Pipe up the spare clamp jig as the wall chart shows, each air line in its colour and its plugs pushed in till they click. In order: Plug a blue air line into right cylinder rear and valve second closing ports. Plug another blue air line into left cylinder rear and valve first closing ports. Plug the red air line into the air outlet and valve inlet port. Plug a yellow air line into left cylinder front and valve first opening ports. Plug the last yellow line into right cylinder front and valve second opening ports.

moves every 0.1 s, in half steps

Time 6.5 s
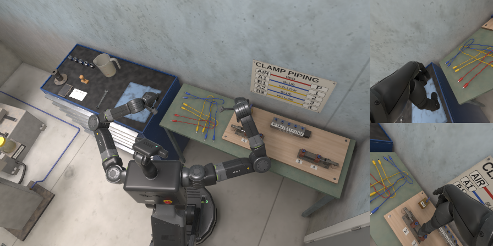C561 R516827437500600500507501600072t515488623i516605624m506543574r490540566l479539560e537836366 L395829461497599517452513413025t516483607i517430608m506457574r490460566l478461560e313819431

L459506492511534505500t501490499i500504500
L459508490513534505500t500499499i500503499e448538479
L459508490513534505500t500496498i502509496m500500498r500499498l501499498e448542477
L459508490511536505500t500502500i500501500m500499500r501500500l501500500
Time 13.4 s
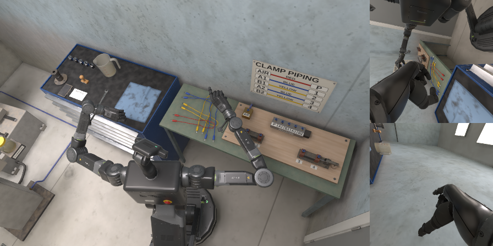C561 R491819464502535594436429528072t515488623i516606624m506543574r490540566l479539560e538831342 L342840453539579548422500563012t517472607i518434607m506456575r490460566l479461560e274844395

R548566536447532592500
R544570536453532569500
R535578533452530547500
R525584526453524531500
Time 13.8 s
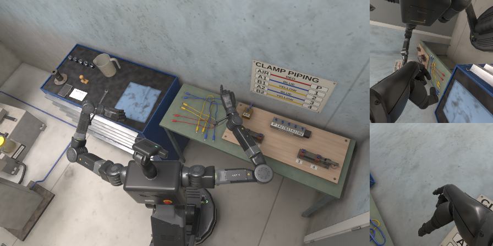C561 R500837470498566575482426565072t515488623i516606624m506543574r490540566l479539560e539834348 L342840453539579548422500563012t517472607i518434607m506456575r490460566l479461560e274844395

R514586519452516519500
R501586512450508507500e500514544
R488584503450498501500e497506549
R477576494451488497500e496510543
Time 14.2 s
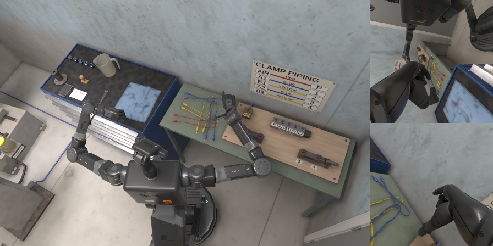C561 R499856471496589546488454588072t515488623i516606624m506543574r490540566l479539560e538837357 L342841453539579548422500563012t517472607i518434607m506456575r490460566l479461560e274844395

R466570485451480495500e495510547
R460560478455474494500
R453548472457468496500
R451540469462462498500
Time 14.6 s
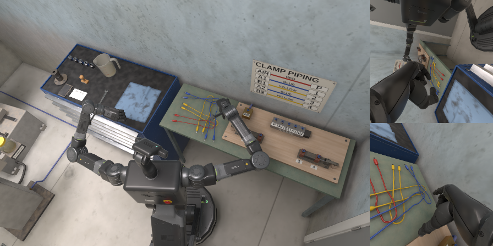C561 R490869465494599514467485593072t515488623i516606624m506543574r490540566l479539560e537839366 L342840453539579548422500563012t517472607i518434607m506456575r490460566l479461560e274845396

R448530465466458501500
R448520461470456503500e490500537
R450510461472456505500e489496535
R456502462477456506500e489496533
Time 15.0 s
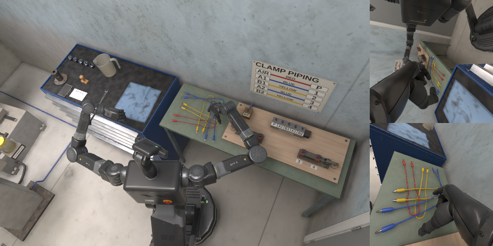C561 R480874456491599489439503579072t515488623i516606624m506543574r490540566l479539560e534839374 L342840453539579548422500563012t517472607i518434607m506456575r490460566l479461560e274844395

R458498462481458508500e489498531
R462492464483458508500e491500527
R467488467487460509500e489498529
R471488471489464509500e490498525
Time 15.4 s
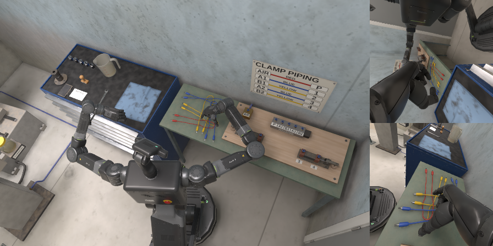C561 R472872448491597476418506556072t515488623i516606624m506543574r490540566l479539560e532839381 L341841453539579548422500563012t517472607i518434607m506456575r490460566l479461560e274844395

R473486470491468509500e490496523
R477484474491472511500e492498519
R482484478493474511500e492498517
R486488481495478509500e495498511
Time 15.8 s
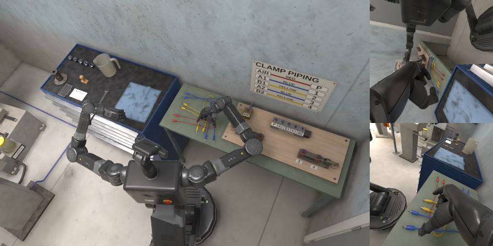C561 R468870444490594469408503539072t515488623i516606624m506543574r490540566l479539560e530838385 L341840453539579548422500563012t517472607i518434607m506456575r490460566l479461560e274844395

R488490485497484506500
R491492489496488504500
R495492492498490504500
R497494494
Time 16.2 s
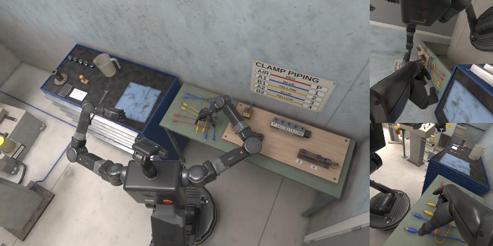C561 R466868441490593466404500529072t515488623i516606624m506543574r490540566l479539560e529838387 L341841453539579548422500563012t517472607i518434607m506456575r490460566l479461560e274844395

hold
R500498498
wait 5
R502496496
hold
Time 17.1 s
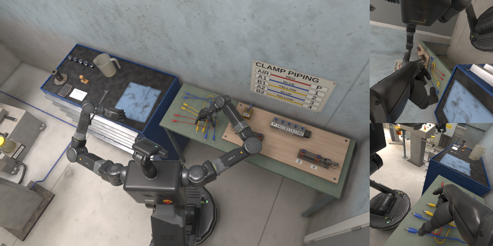C561 R466868441490593466404500529072t515488623i516606624m506543574r490540566l479539560e529838387 L341841453539579548422500563012t517472607i518434607m506456575r490460566l479461560e274844395

hold
R500498498
hold
R500500498t500506501i500495501
R500504498t500511501i500489501
R500514498t500511501i500489501
R500522498t500511500i499487496
